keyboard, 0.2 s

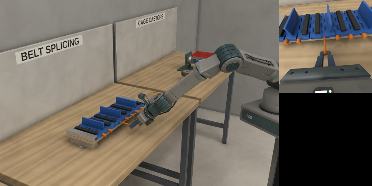R -29 747 1470, -62 70 36, 49 0 87, 12. Base. Camera 802, 0 36 93, 100 0 0

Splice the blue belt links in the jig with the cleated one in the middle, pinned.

> a21 r1 w12 x12
